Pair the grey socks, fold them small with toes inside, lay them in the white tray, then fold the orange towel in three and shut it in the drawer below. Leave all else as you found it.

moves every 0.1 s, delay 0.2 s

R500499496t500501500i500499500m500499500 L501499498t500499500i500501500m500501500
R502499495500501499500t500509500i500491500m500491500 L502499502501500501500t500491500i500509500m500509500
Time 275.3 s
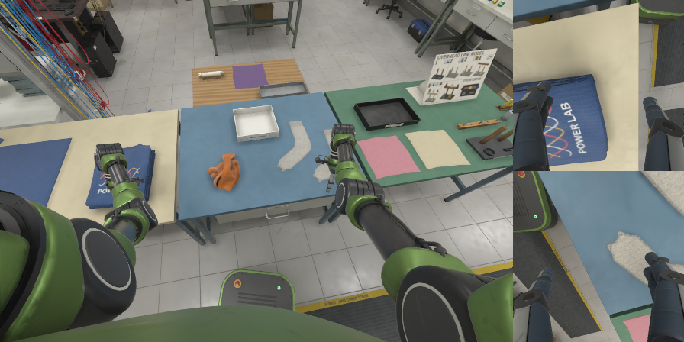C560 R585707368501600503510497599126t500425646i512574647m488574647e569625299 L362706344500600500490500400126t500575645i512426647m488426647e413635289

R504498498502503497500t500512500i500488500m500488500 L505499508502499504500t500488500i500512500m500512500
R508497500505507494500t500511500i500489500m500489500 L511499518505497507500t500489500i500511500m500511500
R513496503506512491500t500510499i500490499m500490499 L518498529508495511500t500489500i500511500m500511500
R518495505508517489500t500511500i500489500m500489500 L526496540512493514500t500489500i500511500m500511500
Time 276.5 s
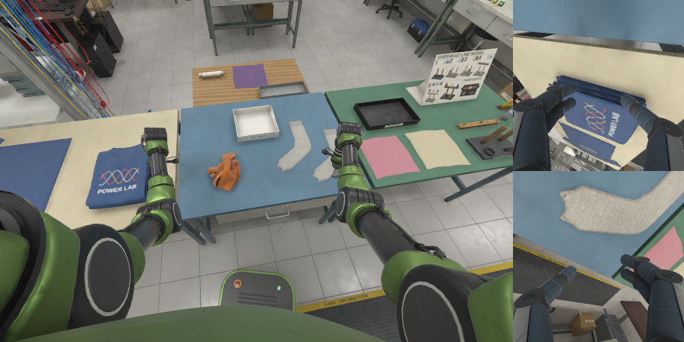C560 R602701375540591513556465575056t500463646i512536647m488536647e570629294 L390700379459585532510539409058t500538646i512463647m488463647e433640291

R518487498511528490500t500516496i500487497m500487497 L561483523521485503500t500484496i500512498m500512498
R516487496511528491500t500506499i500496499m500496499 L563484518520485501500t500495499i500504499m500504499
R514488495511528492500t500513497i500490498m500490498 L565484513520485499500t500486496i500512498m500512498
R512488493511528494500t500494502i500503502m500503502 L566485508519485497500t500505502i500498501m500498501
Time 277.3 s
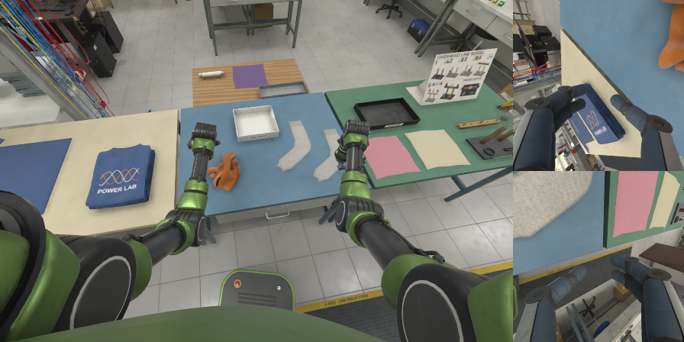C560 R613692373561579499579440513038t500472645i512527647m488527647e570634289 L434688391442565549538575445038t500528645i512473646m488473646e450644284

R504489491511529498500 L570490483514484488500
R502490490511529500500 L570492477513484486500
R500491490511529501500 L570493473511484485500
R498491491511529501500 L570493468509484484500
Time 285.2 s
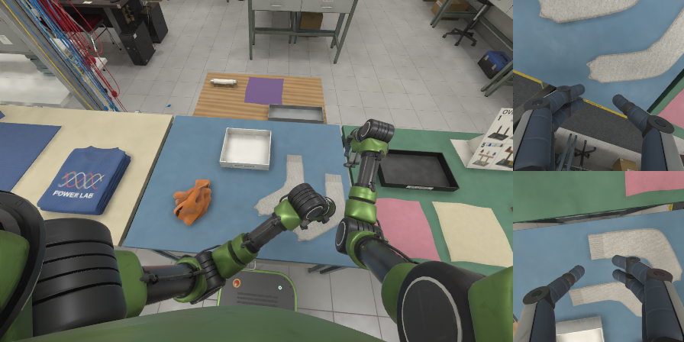C559 R599677374500600493488493401039t500471645i512528647m488528647e570641281 L550676305501600499596499527040t500529646i512472647m488472647e463651260

R499525499e500525501 L499525499e501526501
R499524499e500525501 L499525499e501526501
R499524499e500525501 L499525499e501526501
R499524499e500525501 L499524499e501526501
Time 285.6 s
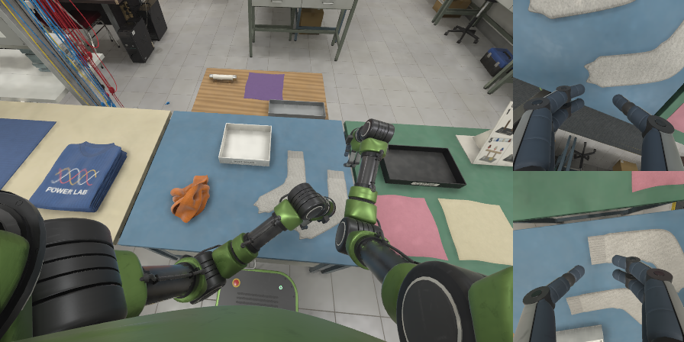C559 R599677374500600493488493401039t500471645i512528647m488528647e570641281 L550676305501600499596499527040t500529646i512472647m488472647e463651260

R499521499e501525502 L499522499e501525501
R499516499e501522503 L499516499e502523502
R499508499e501514502 L499509499e502515502
hold
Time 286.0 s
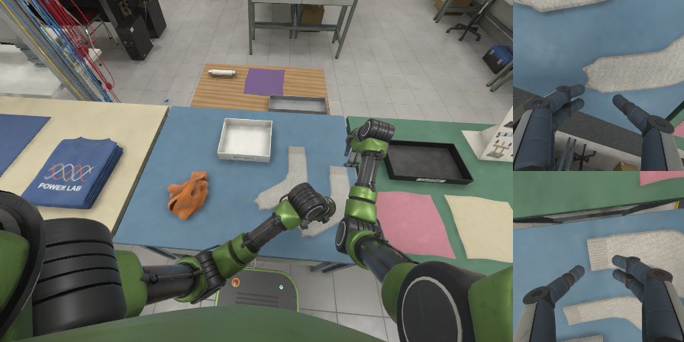C559 R599676374500600493489493401039t500471645i512528647m488528647e570640282 L550674305501600499596499527040t500529646i512472647m488472647e463650260

hold
R499500499
hold
hold
R499503499 L499504500
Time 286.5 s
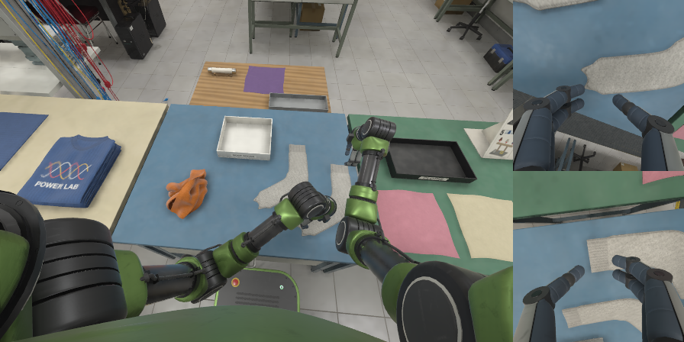C559 R599675374500600493488493401039t500471645i512528647m488528647e570641282 L550674305501600499596499527040t500529646i512472647m488472647e463651260

R498507499 L498508499
R497514499501500500500 L497516499501499500500
R496519499 L497521498501498500500
R495524499 L497526498
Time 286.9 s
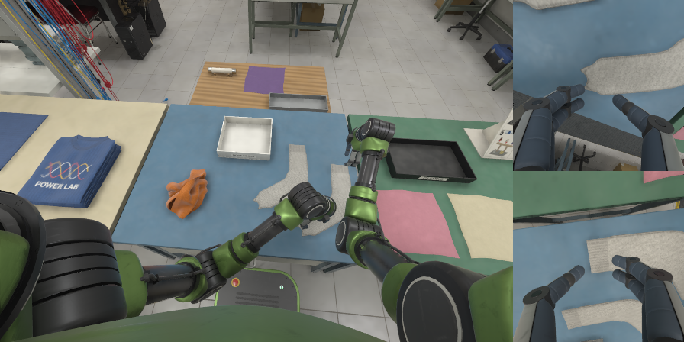C559 R599677374500600493488493401039t500471645i512528647m488528647e570641281 L550676305501600499596499528040t500529646i512472647m488472647e462651259

R495526499501500500500 L497528498501498500500
R495526499502500500500 L496529498501498500500
R496525498 L497527498
R497519498 L497521498
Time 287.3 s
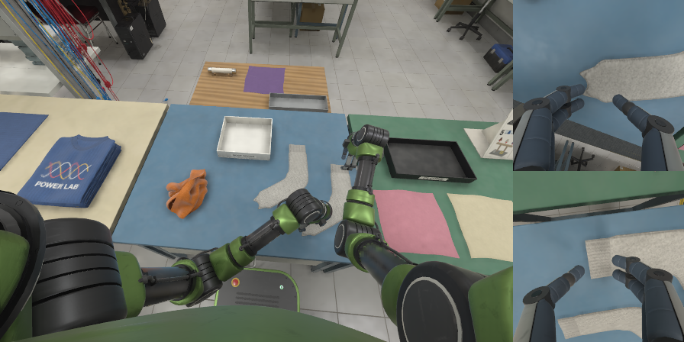C559 R598685374499600494488494401039t500471645i512528647m488528647e569643279 L549685305501600500595499530040t500529646i512472647m488472647e459652257

R497513499 L497515498500499500500
R498506500 L498508499
R498503499
hold
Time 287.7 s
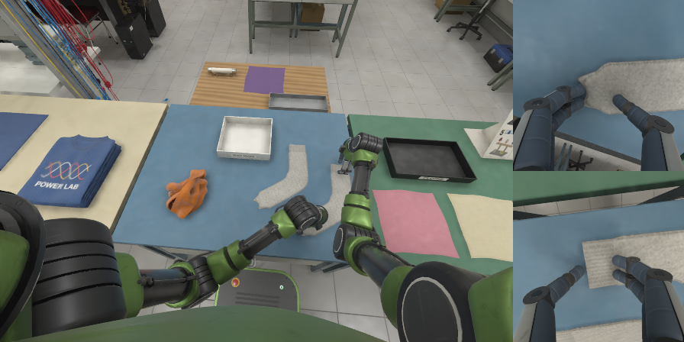C559 R597692374499600495488495401039t500471645i512528647m488528647e568644278 L548692305501600500595499531040t500529646i512472647m488472647e457652256

hold
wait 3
R500499500
R500498501
hold
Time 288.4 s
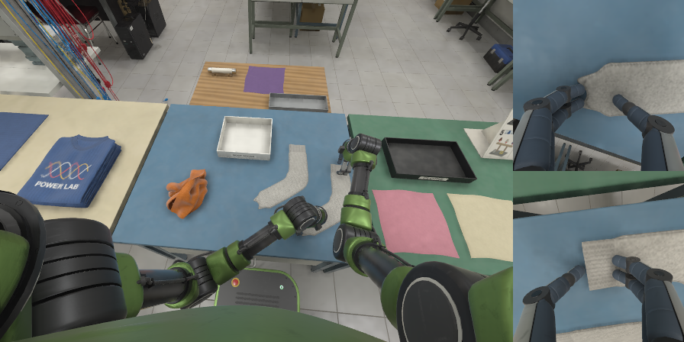C559 R597693374499600495488495401039t500471645i512528647m488528647e568644278 L548693305501600500595499531040t500529645i512472647m488472647e457652256

hold
R499499499
hold
Rt500504500i500495500m500495500 Lt500496500i500504500m500504500
R499499498t500505500i500494500m500494500 L500501500t500495500i500505500m500505500
R499499497t500505500 L502501500i500505500m500505500
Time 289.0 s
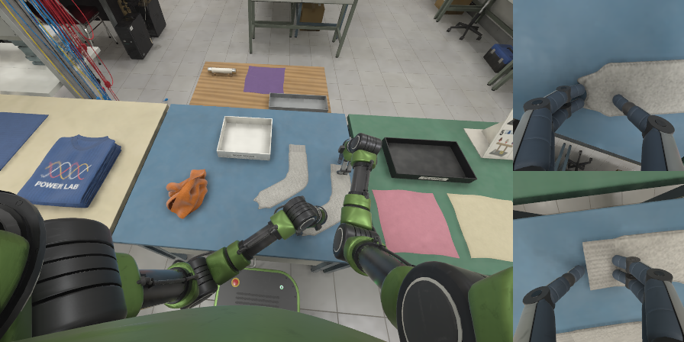C559 R597692374499600495488495401038t500472645i512527647m488527647e568643278 L548693305501600500595499531039t500529645i512473647m488473647e457652256

R499499496t500505500i500494500m500494500 L502502500t500495500i500505500m500505500
R499501496t500505500i500494500m500494500 L503502500t500495500i500505500m500505500
R499502495t500505500i500494500m500494500 L502502500t500496500i500505500m500505500
R499503495t500505500i500494500m500494500 L502502500500500500500t500496500i500505500m500505500
